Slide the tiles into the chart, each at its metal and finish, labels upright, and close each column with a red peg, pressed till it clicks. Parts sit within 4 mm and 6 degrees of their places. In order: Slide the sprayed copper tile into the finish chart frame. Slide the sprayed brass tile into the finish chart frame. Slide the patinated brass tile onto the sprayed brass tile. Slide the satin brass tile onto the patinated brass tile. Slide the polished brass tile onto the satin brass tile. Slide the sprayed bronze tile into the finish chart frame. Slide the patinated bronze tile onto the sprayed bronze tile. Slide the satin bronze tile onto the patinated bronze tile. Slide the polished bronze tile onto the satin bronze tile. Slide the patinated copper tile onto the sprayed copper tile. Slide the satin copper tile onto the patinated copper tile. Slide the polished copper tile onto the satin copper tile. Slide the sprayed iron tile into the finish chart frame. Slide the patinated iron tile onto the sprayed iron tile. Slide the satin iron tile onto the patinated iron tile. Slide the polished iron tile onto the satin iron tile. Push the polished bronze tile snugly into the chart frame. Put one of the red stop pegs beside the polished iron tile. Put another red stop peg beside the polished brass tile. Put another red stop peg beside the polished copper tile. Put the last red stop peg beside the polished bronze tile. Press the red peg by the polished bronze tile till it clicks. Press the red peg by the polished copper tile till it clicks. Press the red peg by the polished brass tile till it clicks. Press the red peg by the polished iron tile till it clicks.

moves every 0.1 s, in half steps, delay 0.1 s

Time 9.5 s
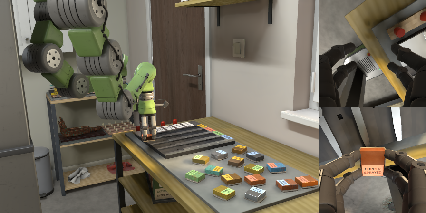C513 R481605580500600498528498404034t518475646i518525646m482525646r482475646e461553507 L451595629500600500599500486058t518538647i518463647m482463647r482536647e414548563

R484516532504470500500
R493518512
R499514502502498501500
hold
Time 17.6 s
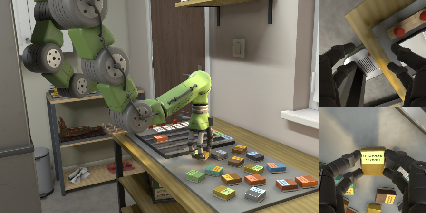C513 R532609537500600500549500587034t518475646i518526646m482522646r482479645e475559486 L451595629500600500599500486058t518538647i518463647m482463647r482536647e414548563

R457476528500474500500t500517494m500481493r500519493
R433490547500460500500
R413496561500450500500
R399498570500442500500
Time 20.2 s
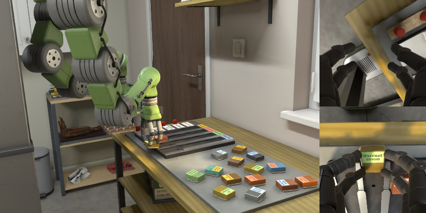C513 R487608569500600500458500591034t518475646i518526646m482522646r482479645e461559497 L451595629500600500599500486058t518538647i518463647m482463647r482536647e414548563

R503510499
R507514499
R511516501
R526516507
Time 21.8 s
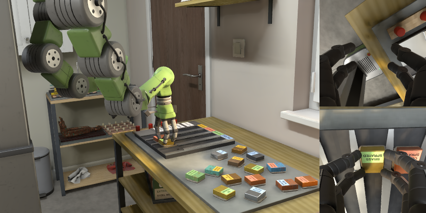C513 R502609576503600502458500591034t519475646i518525646m482522645r482478645e468553506 L451595629500600500599500486058t518538647i518463647m482463647r482536647e414548563

R495506493508500482500
R494504494507500483500
R496500495506500490500
R497498496503500495500
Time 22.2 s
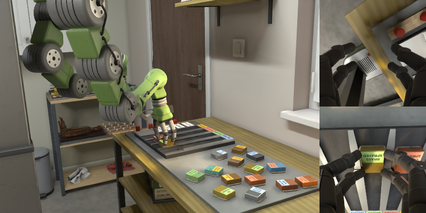C513 R501610576515599507457500591034t519475646i518525646m482522645r482478645e464557500 L451595629500600500599500486058t518538647i518463647m482463647r482536647e414548563

hold
hold
hold
R503500499t500509498i500487497m500489497r500510497
R506500501t500499500i500499500m500499500r500501500
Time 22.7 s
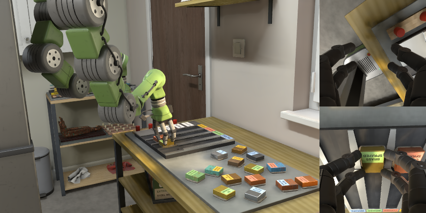C513 R501610576515599507457500590034t519475646i518526646m482522645r482478645e463557500 L451595629500600500599500486058t518538647i518463647m482463647r482536647e414548563

Ri500501500m500501500r500499500
Rt500499500i500501500m500502500r500498500
R499496497t500499500i500502500m500503500r500497500
R499492497t500498500i500502500m500504500r500496500
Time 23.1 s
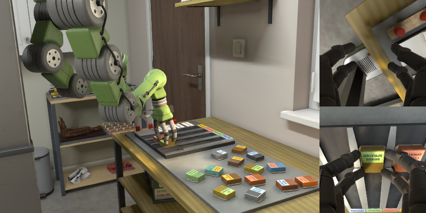C513 R502610577515599507457500590039t519473647i518528647m482523645r482477645e464557501 L451595629500600500599500486058t518538647i518463647m482463647r482536647e414548563

R499480497t500491500i500509500m500511501r500490501
R499468493500502500500t500491500m500512501r500489501
R505470480500508500500m500510501r500490501
R510482462499516502500
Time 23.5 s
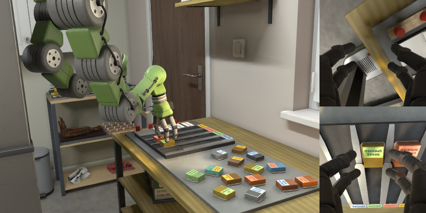C513 R502605576516599507458500591054t519465647i518535647m482533646r482467646e464556501 L451595629500600500599500486058t518538647i518463647m482463647r482536647e414548563

R518492435498530503500
R524496408499542506500
R531500387498550508500
R534500377498556508500
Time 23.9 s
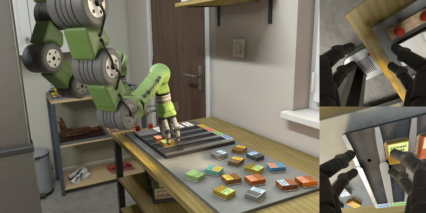C513 R506604561514599504481499598057t519463647i518537647m482536646r482464646e464559494 L451595629500600500599500486058t518538647i518463647m482463647r482536647e414548563

R535500375498558508500
R535500375500558509500
R536500374500558509500
R534500373501558507500
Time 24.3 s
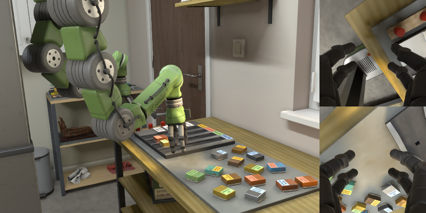C513 R514604535507600499522499598057t519463647i518537647m482536646r482464646e462563480 L451595629500600500599500486058t518538647i518463647m482463647r482536647e414548563

R535500375501556507500
R532502381501554507500
R529504399502546505500
R521510422501534503500
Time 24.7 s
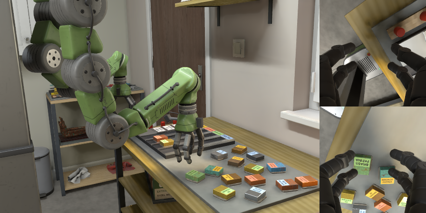C513 R520604510502600499558500582057t519463647i518537647m482536646r482464646e459565471 L451595629500600500599500486058t518538647i518463647m482463647r482536647e414548563

R512520454499520502500
R505526478499510502500
R502520492
hold
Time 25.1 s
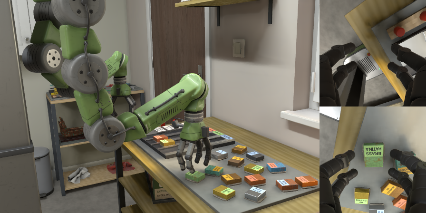C513 R523608502500600500568500573057t519463647i518537647m482536646r482464646e457566468 L451595629500600500599500486058t518538647i518463647m482463647r482536647e414548563

hold
hold
R500508500t500505500i500495500m500495500r500505500
R499518502
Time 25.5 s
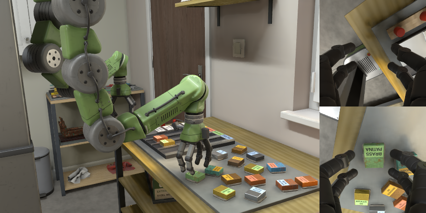C513 R523609502500600500568500574057t519463647i518537647m482536646r482464646e457566467 L451595629500600500599500486058t518538647i518463647m482463647r482536647e414548563

R499528502t500505500i500495500
R499530502t500505500i500495500m500495500r500504500
R500522500t500505500i500495500m500495500r500504500
R498510499501498498500t500505500i500495500r500504500
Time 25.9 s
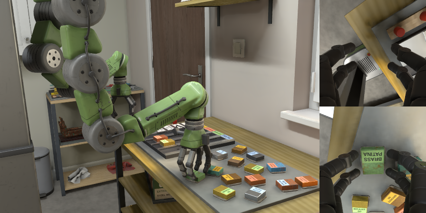C513 R523614503500600500568500574044t519470647i518531647m482530646r482469646e457566467 L451595629500600500599500486058t518538647i518463647m482463647r482536647e414548563

Rt500505500i500495500m500496500r500504500
R498500499t500505500i500495500m500496500r500504500
Rt500500499i500499500m500496501r500504501
R499496497t500503499i500495499m500496500r500503500
R499486497t500511497i500485496m500487496r500512497
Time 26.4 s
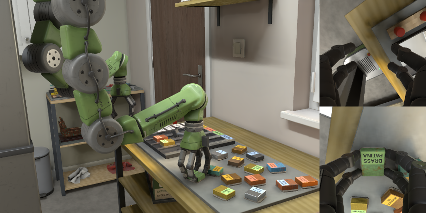C513 R523615503500600500567500574038t519474647i518527647m482527647r482473647e456566467 L451595629500600500599500486058t518538647i518463647m482463647r482536647e414548563

R498472499t500517495i500476492m500478492r500522493
R497456501t500519494i500474490m500475490r500525491
R494446506500496500500m500476491
R485458523500488500500
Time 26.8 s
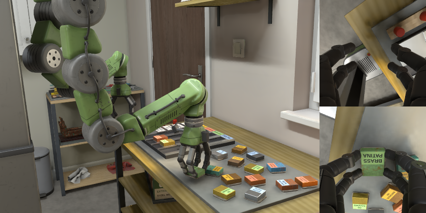C513 R523610503501600500567500574035t519475646i518526647m482525646r482474646e457566467 L451595629500600500599500486058t518538647i518463647m482463647r482536647e414548563

R475476545500478500500
R460490572499464502500
R448496593499452502500
R441498607500446500500
